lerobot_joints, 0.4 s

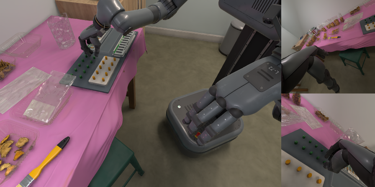R joints 27 27 -28 95 1 -91 68, 633 -237 781, 1 -1 -100, 81 -59 1, 13, tips 17 32 123, 25 62 125, 6 61 124, -13 40 67. L joints 10 19 3 144 19 -115 17, 449 274 935, 0 0 -100, -100 0 0, 96, tips 17 13 122, 29 -106 123, 6 -107 125, -18 -107 121. Torso joints 557. Camera 652 367 1206, -24 -58 -78, -93 37 1
{"right_j1.pos": 27.1, "right_j2.pos": 26.6, "right_j3.pos": -28.1, "right_j4.pos": 94.7, "right_j5.pos": 1.4, "right_j6.pos": -91.2, "right_j7.pos": 67.5, "right_grip.pos": 13, "right_thumb_x.pos": 17.0, "right_thumb_y.pos": 32.5, "right_thumb_z.pos": 123.4, "right_index_x.pos": 24.8, "right_index_y.pos": 61.5, "right_index_z.pos": 124.7, "right_middle_x.pos": 5.6, "right_middle_y.pos": 61.4, "right_middle_z.pos": 124.2, "right_ring_x.pos": -13.1, "right_ring_y.pos": 40.5, "right_ring_z.pos": 66.8, "left_j1.pos": 10.4, "left_j2.pos": 19.3, "left_j3.pos": 2.9, "left_j4.pos": 143.8, "left_j5.pos": 18.8, "left_j6.pos": -115.2, "left_j7.pos": 17.2, "left_grip.pos": 100, "left_thumb_x.pos": 16.9, "left_thumb_y.pos": 12.7, "left_thumb_z.pos": 121.9, "left_index_x.pos": 29.1, "left_index_y.pos": -106.0, "left_index_z.pos": 123.5, "left_middle_x.pos": 5.6, "left_middle_y.pos": -106.9, "left_middle_z.pos": 124.6, "left_ring_x.pos": -18.0, "left_ring_y.pos": -107.0, "left_ring_z.pos": 121.0, "t1.pos": 556.6}

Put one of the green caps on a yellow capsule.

{"right_j1.pos": 26.4, "right_j2.pos": 26.3, "right_j3.pos": -28.6, "right_j4.pos": 93.6, "right_j5.pos": 0.8, "right_j6.pos": -89.6, "right_j7.pos": 68.2, "right_grip.pos": 13, "right_thumb_x.pos": 17.0, "right_thumb_y.pos": 32.2, "right_thumb_z.pos": 123.5, "right_index_x.pos": 25.2, "right_index_y.pos": 61.6, "right_index_z.pos": 124.7, "right_middle_x.pos": 5.6, "right_middle_y.pos": 61.5, "right_middle_z.pos": 124.2, "right_ring_x.pos": -13.2, "right_ring_y.pos": 40.5, "right_ring_z.pos": 66.9, "left_j1.pos": 10.4, "left_j2.pos": 19.3, "left_j3.pos": 2.9, "left_j4.pos": 143.8, "left_j5.pos": 18.8, "left_j6.pos": -115.2, "left_j7.pos": 17.2, "left_grip.pos": 100, "left_thumb_x.pos": 16.9, "left_thumb_y.pos": 12.7, "left_thumb_z.pos": 121.9, "left_index_x.pos": 29.1, "left_index_y.pos": -106.0, "left_index_z.pos": 123.5, "left_middle_x.pos": 5.6, "left_middle_y.pos": -106.9, "left_middle_z.pos": 124.6, "left_ring_x.pos": -18.0, "left_ring_y.pos": -107.0, "left_ring_z.pos": 121.0, "t1.pos": 556.6}
